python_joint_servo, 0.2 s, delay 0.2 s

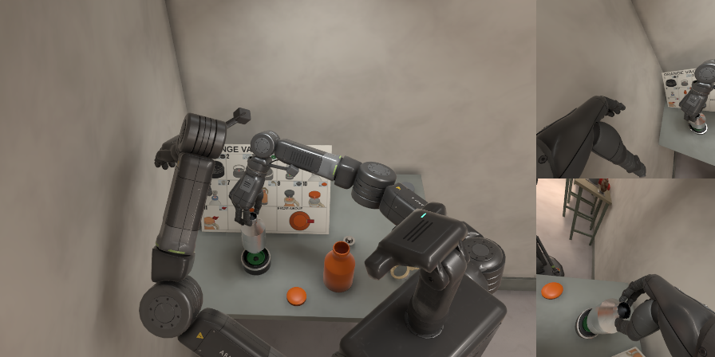R joints 81 11 -67 41 104 -87 -75, 574 -48 238, 0 0 -100, -23 97 0, 26, tips 15 25 124, 23 66 125, 6 65 125, -10 42 56, -22 41 51. L joints 112 22 -56 74 67 -112 43, 513 136 603, 0 0 -100, -100 0 0, 96, tips 15 12 123, 21 -106 124, 4 -106 125, -13 -107 122, -28 -104 102. Torso joints 374. Base. Camera -180 473 1418, 53 -41 -74, -65 -76 -4
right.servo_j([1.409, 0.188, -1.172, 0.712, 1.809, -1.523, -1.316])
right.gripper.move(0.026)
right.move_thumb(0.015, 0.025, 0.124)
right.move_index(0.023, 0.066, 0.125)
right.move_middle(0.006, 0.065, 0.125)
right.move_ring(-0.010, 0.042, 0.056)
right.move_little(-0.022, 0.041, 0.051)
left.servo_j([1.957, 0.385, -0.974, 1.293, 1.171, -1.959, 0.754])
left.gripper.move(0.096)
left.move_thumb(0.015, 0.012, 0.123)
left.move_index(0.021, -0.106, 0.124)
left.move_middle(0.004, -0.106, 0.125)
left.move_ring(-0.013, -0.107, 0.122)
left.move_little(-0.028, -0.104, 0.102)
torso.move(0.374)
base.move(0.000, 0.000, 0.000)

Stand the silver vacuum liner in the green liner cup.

right.servo_j([1.385, 0.167, -1.183, 0.670, 1.808, -1.515, -1.377])
right.gripper.move(0.011)
right.move_thumb(0.016, 0.044, 0.119)
right.move_index(0.023, 0.056, 0.122)
right.move_middle(0.006, 0.056, 0.122)
right.move_ring(-0.011, 0.043, 0.056)
right.move_little(-0.021, 0.041, 0.051)
left.servo_j([1.958, 0.384, -0.973, 1.292, 1.171, -1.959, 0.753])
